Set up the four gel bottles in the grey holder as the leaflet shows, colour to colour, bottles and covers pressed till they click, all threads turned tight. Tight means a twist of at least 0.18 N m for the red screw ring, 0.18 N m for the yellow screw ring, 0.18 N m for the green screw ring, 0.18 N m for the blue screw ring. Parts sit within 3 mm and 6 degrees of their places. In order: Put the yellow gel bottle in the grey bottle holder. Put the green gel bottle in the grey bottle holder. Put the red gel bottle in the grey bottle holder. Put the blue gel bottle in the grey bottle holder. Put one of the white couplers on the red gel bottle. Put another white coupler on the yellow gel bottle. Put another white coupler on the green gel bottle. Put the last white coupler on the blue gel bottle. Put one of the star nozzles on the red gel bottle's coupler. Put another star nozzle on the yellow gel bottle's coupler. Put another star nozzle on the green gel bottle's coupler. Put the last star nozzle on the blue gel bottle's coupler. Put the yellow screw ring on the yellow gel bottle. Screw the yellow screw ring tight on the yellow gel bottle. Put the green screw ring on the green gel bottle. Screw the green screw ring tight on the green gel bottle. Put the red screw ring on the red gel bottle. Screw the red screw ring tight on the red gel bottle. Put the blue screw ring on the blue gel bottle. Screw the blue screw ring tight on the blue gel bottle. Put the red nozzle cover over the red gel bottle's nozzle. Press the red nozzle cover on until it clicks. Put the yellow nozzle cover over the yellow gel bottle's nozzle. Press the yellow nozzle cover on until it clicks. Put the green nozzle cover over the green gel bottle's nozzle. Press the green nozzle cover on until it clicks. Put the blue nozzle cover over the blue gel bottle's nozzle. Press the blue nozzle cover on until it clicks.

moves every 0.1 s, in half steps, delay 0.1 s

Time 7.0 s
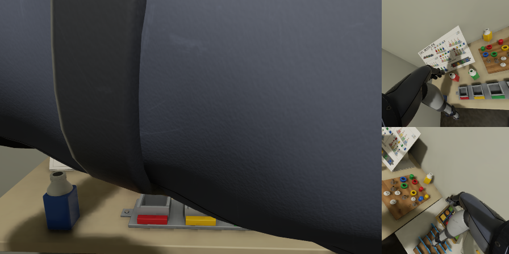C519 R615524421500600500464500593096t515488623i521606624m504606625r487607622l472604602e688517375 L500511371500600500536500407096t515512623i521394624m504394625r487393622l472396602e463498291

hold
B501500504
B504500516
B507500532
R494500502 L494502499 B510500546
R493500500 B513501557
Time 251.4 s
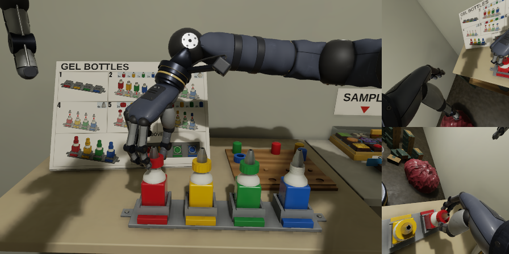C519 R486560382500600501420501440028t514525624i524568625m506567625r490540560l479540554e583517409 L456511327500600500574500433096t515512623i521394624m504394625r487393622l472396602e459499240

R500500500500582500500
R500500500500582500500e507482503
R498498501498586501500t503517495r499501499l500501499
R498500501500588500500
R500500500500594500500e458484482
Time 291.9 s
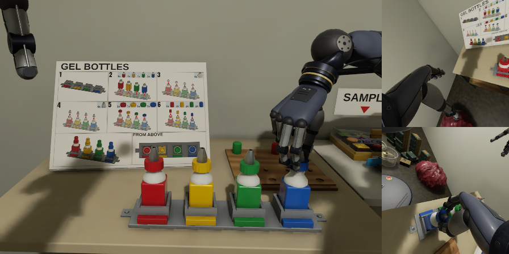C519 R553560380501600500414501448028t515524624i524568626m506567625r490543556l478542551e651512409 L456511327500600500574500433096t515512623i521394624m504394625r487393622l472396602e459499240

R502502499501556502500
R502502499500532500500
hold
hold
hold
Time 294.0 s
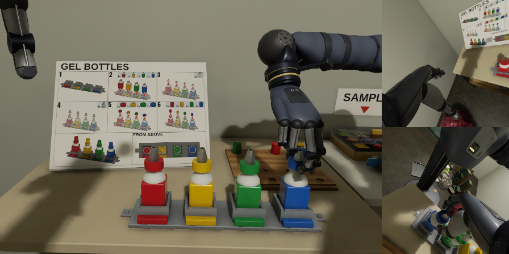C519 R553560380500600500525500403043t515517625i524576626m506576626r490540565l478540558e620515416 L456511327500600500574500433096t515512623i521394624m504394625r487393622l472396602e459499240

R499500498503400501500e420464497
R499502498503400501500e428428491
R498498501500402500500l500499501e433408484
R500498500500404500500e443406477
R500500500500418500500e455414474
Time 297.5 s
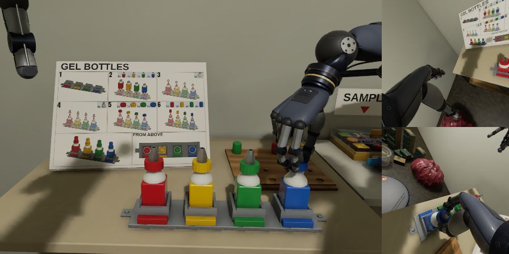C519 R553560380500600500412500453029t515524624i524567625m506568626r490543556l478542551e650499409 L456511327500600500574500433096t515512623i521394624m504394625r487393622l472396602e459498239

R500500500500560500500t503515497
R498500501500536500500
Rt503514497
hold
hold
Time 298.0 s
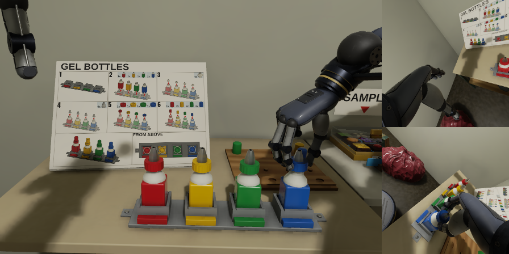C519 R553560380500600500402500480029t515524624i524567625m506568626r490543556l478542551e652500408 L456511327500600500574500433096t515512623i521394624m504394625r487393622l472396602e459499239

Rt501507499i499497499m500497499
Rt499500500i500499500m500500501
Rt500499500i500501500m500502500
R502500499500496500500t500498500i500503500m500503500
R503500501500476500500t501497500i500504500m500504500
R501500502500454500500t500494500i500507500m500506500r500499502l500499502
R500500500500436500500t500496500r501496503l501497503e479510511
R500500500500424500500t500499500m500503499r500499505l501498505e461522518
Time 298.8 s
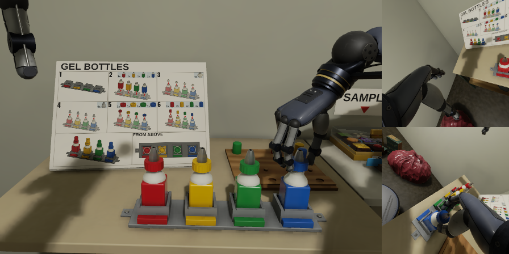C519 R553560380500600500410500457041t515518625i524574626m506574626r490542557l478541552e650501409 L456511327500600500574500433096t515512623i521394624m504394625r487393622l472396602e459499239

R500500500500412500500r500499503l501499503
R500500500500404500500r500501505l500500502
R499500498500402500500l500500502e415492523
R499500498500402500500r500501503
R498498501500402500500r500500502l501500502
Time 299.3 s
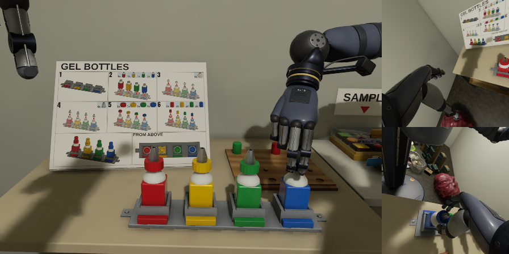C519 R553560380500600500473501404043t515518625i524576626m506576625r490541564l478539557e631501415 L456511327500600500574500433096t515512623i521394624m504394625r487393622l472396602e459499239

R500500500500400500500e404492509
R500502500500400500500l500500502
R500500500500402500500r500499501e412484497
R500500500500402500500l500500501e419480492
R500500500502402499500
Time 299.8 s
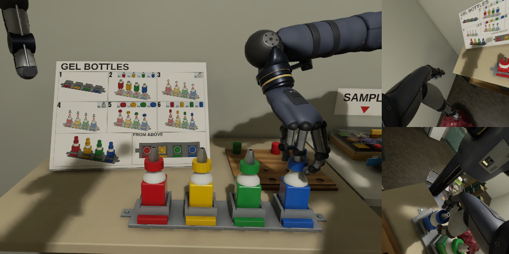C519 R553560380499600500561500421043t515518625i524576626m506576625r490540566l478539559e607498415 L456511327500600500574500433096t515512623i521394624m504394625r487393622l472396602e459499240

R500500500502404499500e436492489
R500500500500404500500e444470483
R500500500500416500500e455460481
R500500500500434500500e469466484
R500500500500460500500
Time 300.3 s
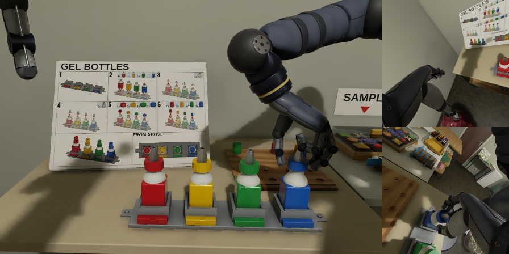C519 R553560380500600500600500494043t515518625i524576626m506576625r490540566l479539560e593492411 L456511327500600500574500433096t515512623i521394624m504394625r487393622l472396602e459499240

hold
R502500499500498500500
hold
hold
hold
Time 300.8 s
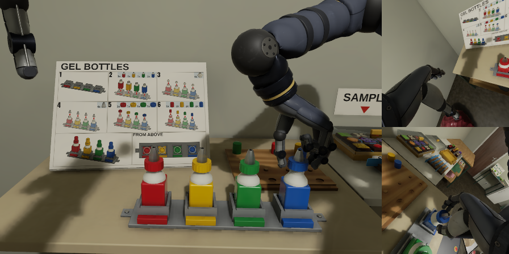C519 R553560380500600500600500507043t515518625i524576626m506576625r490540566l479539560e593491411 L456511327500600500574500433096t515512623i521394624m504394625r487393622l472396602e459499240

Rt500506500i500494500m500495500
R500500500500500500500
Rt500505500i500494500m500495500
R500500500t500505500i500494500m500495500
R500500500500498500500i500494500m500495500
Rt500500499i499499499m500498500
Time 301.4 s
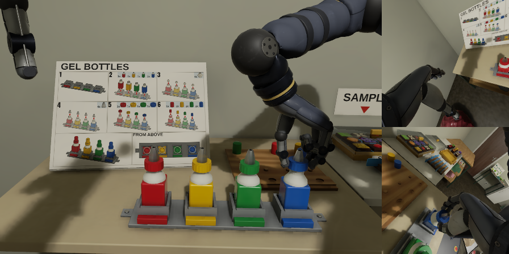C519 R553560380500600500600500507031t515523625i524569626m506570625r490540566l479539560e593491411 L456511327500600500574500433096t515512623i521394624m504394625r487393622l472396602e459499239

Rt500508498i499496499m500498499l500500499
R500502500500504500500t501515496i499493498m500496498r500500497l501500497
R500500500500526500500t502520495i499490498m500493497
R500500500500552500500t502518496r500500497l501501497
R500500500500576500500r500500497l501501497e533506510
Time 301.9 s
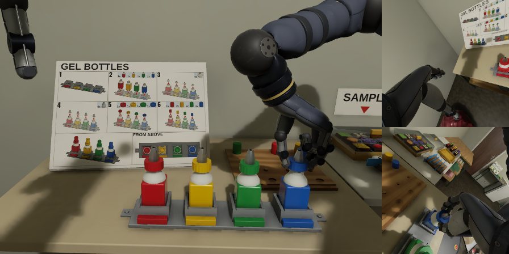C519 R553560380500600500600500499028t515525624i524568626m506569625r490540564l479539557e593492411 L456511327500600500574500433096t515512623i521394624m504394625r487393622l472396602e459499239

R501500502500592500500r500500497
R501500502500600500500r500500497l500500498e558506513
R500500500500602500500
R502500499500600500500r500501497l500500498e577506510
R502500499498600501500
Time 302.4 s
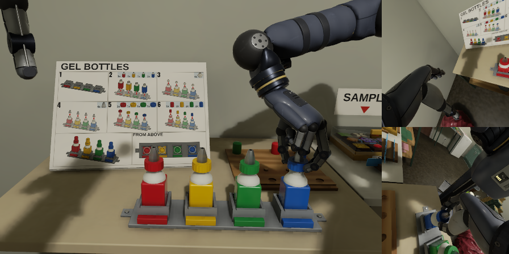C519 R553560380501600500558500419028t515525624i524568626m506569625r490540559l479540553e611494415 L456511327500600500574500433096t515512623i521394624m504394625r487393622l472396602e459499240

R501500497501602502500e593506500
R501500497500602500500r499501499l500501499
R501500497500602500500e592506488
R500500500500600500500
R499500498501596502500t504517496r500501499l500501499
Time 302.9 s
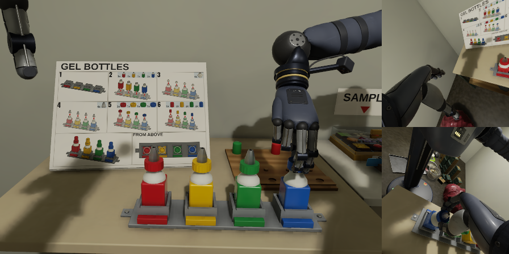C519 R553561380501600501467501406028t514525624i524568626m506569625r490542557l478541552e636496413 L456511327500600500574500433096t515512623i521394624m504394625r487393622l472396602e459498240

R499500498501592502500
R499500498498588501500
R500500500498582501500
R500500500500570500500e533520488
R500502500500558500500
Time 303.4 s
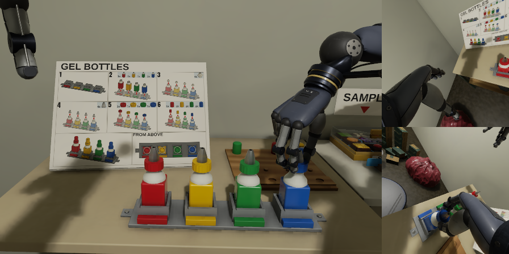C519 R553561380500600500409500460028t515525624i524568626m506569625r490542556l478542551e651500408 L456511327500600500574500433096t515512623i521394624m504394625r487393622l472396602e459499240

R499500503500536500500
hold
hold
R500500500
Rt502513497i498492498m500495498r500501500
Rt501504499i499497499m500498499r500501500
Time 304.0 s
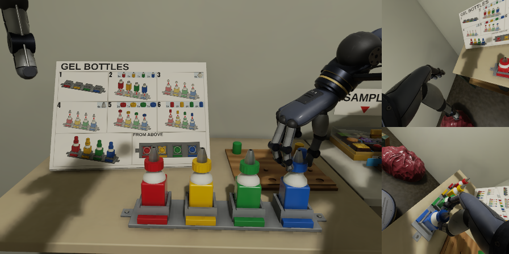C519 R553561380500600500402500480028t515525624i524568626m506569625r490543556l478542551e652501408 L456511327500600500574500433096t515512623i521394624m504394625r487393622l472396602e459499240

Rt500499500i500501500m500501500r500499500
Rt500498500i500502500m500502500r500499500
R500500500500494500500t500497500i500503500m500503500
R500500500500474500500t500496500i500504500m500504500
R500500500500450500500t500495500i500506500m500505500r500500503l500499504
R500500500500430500500r500499504l500499503e473512513
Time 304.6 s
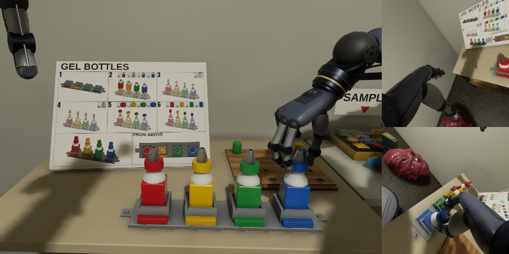C519 R553561380500600500408501461039t515519624i524574626m506574625r490542557l478541552e651501408 L456511327500600500574500433096t515512623i521394624m504394625r487393622l472396602e459499240

R500500500498418501500t500498500r500499507l501498505
R502502499498408501500l500500503
R500500500500400500500r500499504l500500503
R499498498500394500500i500499500r500500502l500500502
R499498498500392500500r500500502
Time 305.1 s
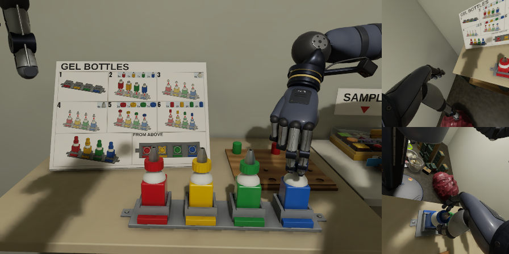C519 R553561380500600500471500404043t515517624i524576626m506576625r490540564l478540557e634502414 L456511327500600500574500433096t515512623i521394624m504394625r487393622l472396602e459498239

R500500500500392500500l500500501e394494513
R500502500500392500500l500500501
R498500501500392500500e402484499
R500500500500392500500e407480493
R501500502503392501500
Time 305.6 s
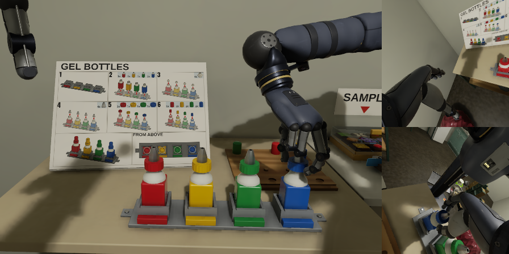C519 R553561380500600499567500425043t515517624i524575626m506576625r490540566l478540559e607500416 L456511327500600500574500433096t515512623i521394624m504394625r487393622l472396602e459499240

R500500500503392501500l501499501e430486488
R500500500502402499500e439468482
R500500500500420500500e455458481
R500500500500448500500
R501500502500478500500
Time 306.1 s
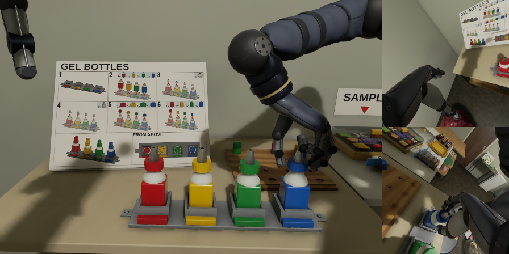C519 R553561380500600500600500496043t515517624i524575626m506576625r490540566l479539560e594493412 L456511327500600500574500433096t515512623i521394624m504394625r487393622l472396602e459498240

R501500502500494500500
hold
hold
Rt500505500i500493500m500496501
hold
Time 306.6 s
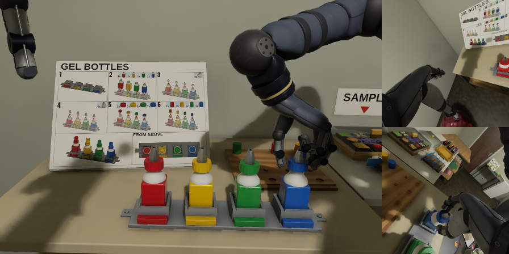C519 R553561380500600500600500499041t515518624i524574626m506575625r490540566l479539560e594493412 L456511327500600500574500433096t515512623i521394624m504394625r487393622l472396602e459499240

Rt500505500i499493499m500495500
Rt500504500i499493500m500494500
R500500500500498500500t500501500i500498500m500494500
Rt500499500m500495500
Rt500504499i500496499m500498499
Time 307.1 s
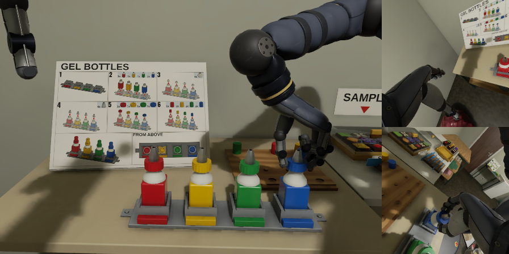C519 R553560380500600500600500500032t515521625i524568626m506567626r490540566l479539560e594493412 L456511327500600500574500433096t515512623i521394624m504394625r487393622l472396602e459499240

R500502500500504500500t501512498i499493498m500497498r500500498l500500499
R500502500500524500500t501516497i499492498m500495498r500500497l501500497e504496500
R500500500500550500500t501514497
R500500500500574500500t502513497i499492498r500500497l501500497
R500502500500590500500t503513497m499494498r500500497e549510514
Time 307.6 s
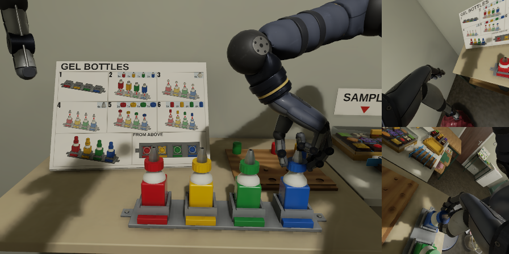C519 R553561380500600500594500466029t514523624i524567626m507568625r490540563l479539556e597494413 L456511327500600500574500433096t515512623i521394624m504394625r487393622l472396602e459499240

R500502500500596500500l500500498
R500500500500598500500t503514497i498491498m499493498r500500497l500500498e571504511
R502500499500598500500t503516497i498490498l500500498
R502500499500598500500t503518496i498489497m500492497r500501497l500501498e589506505
R500500500499598503500l500501498
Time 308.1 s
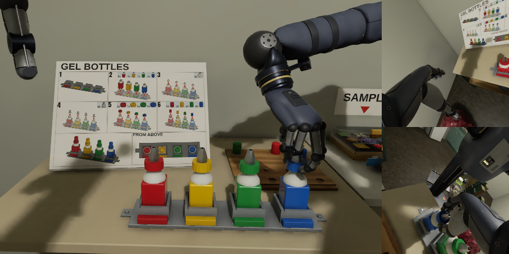C519 R553561380501600500538500408029t514523624i524567626m506567625r491540559l479539553e612495415 L456511327500600500574500433096t515512623i521394624m504394625r487393622l472396602e459499240

R500500500501600502500e596506493
R500500500500600500500r499501499l500501499
R499500498500598500500e586506483
R499500498500594500500
R499500498499590503500r500501499l500501499
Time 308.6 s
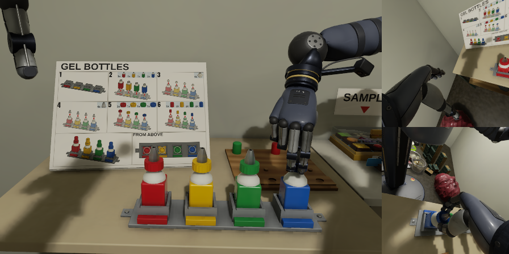C519 R553561380501600501441501419028t514523624i524566626m506567625r490542557l478541552e640497412 L456511327500600500574500433096t515512623i521394624m504394625r487393622l472396602e459499239

R500500500499586503500
R500500500500580500500t503513497i499492498m500496498r500501499
R500500500499570498500
R500500500500558500500
R500500500500534500500
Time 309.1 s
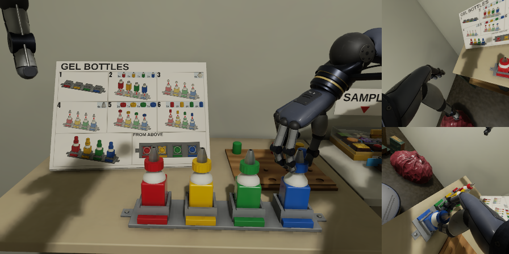C519 R553561380500600500403500475029t515523624i524566626m506567625r490543556l478542551e652500408 L456511327500600500574500433096t515512623i521394624m504394625r487393622l472396602e459499240

R500500500500512500500
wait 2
Rt503515497m500495499
Rt502511498i499494498m500496499
Rt501504500i500498500m500499500
Rt500499500i500501500m500501500
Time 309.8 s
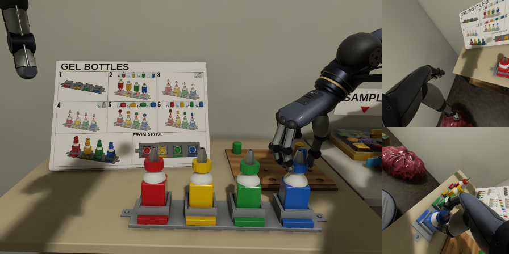C519 R553561380500600500402500480030t515522625i524567626m506568625r490543556l478542551e652500408 L456511327500600500574500433096t515512623i521394624m504394625r487393622l472396602e459499240

Rt500498500i500502500m500502500
R500500500500494500500t500497500i500503500m500503500
R500500500500474500500t500496500i500504500m500504500
R501500502500452500500t500496500i500508500m500506500r500500503l500499504
R501500502500434500500t501499500i499506500r500499504l500499503e479512511
R500500500500422500500r500498507l501498505
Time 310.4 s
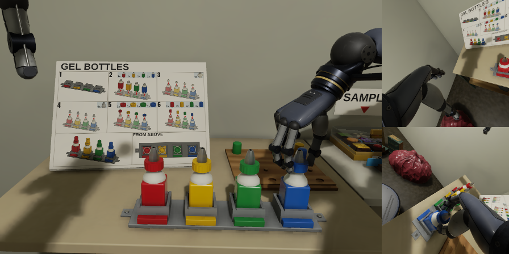C519 R553561380501600500410501456042t514517624i524574626m507574625r490542558l478541553e649501409 L456511327500600500574500433096t515512623i521394624m504394625r487393622l472396602e459499240

R500500500498412501500r500499504l500500503
R500498500498402501500r500501503l500500503
R499500498500396500500r500500502l500500502
R499500498500394500500r500500502
R500500500500394500500l501500501
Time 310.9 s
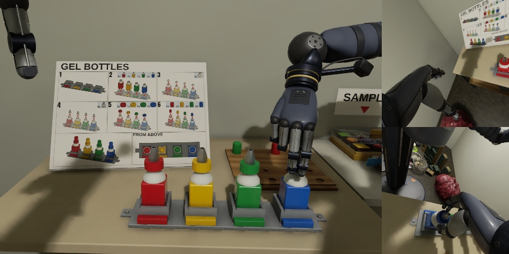C519 R553561380500600500477500403043t515518624i523576626m507575625r490541564l478540557e629501415 L456511327500600500574500433096t515512623i521394624m504394625r487393622l472396602e459499240

R500500500500396500500r500499501l501500501e403492508
R500500500500396500500r500499501
R500500500500396500500r500499501l500499501e409482494
R500500500500396500500
R500500500502396499500e425482486
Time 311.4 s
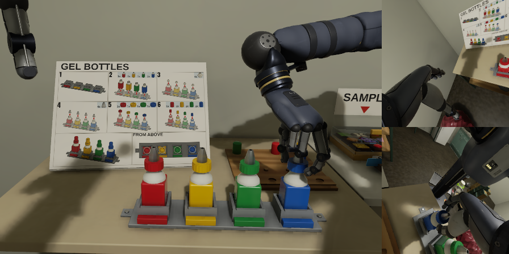C519 R553561380500600500569500427043t515518624i523576626m507575625r490540566l479539559e605499415 L456511327500600500574500433096t515512623i521394624m504394625r487393622l472396602e459498240

R500502500502406499500
R500500500500424500500e457468485
R500498500500450500500
R501498502500478500500
R501500502500494500500
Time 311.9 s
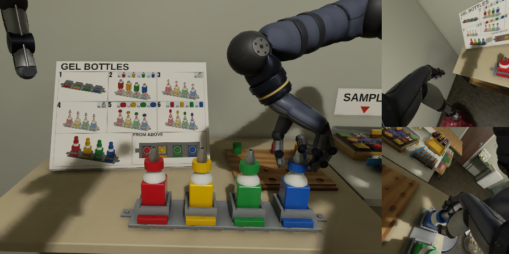C519 R553561380500600500599500488043t515518624i523576626m507575625r490540566l478539559e594494412 L456511327500600500574500433096t515512623i521394624m504394625r487393622l472396602e459499240

hold
hold
Rt500505500i500493500m500495500
hold
Rt500505500i500493499m500495500
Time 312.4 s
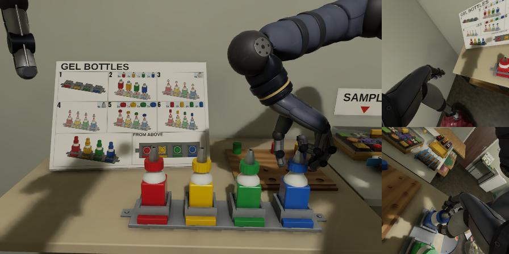C519 R553561380500600500599500489035t515521625i523571626m507572625r490540566l478539559e594494412 L456511327500600500574500433096t515512623i521394624m504394625r487393622l472396602e459499240

R500502500t500504500i500493499m500495500
Rt500504500i500498500m500495500
R500500500500498500500t500499500m500498500
Rt500507498i500497499m500498499
R500502500500504500500t501513497i499493498m500495498r500500497l501500498
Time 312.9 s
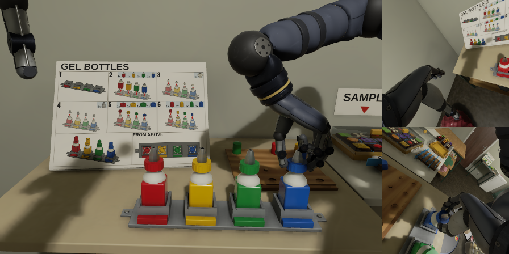C519 R553561380500600500599500489031t515522625i524568626m507568626r490540566l478539559e594494412 L456511327500600500574500433096t515512623i521394624m504394625r487393622l472396602e459499240

R499502498500528500500t501514497
R500500500500556500500m499494498r500500497l501501497e526500507
R500500500500582500500t502513497i499493498r500500497
R500500500500600500500r500500497l500500498e561508513
R502500499500606500500r500500497l500500498
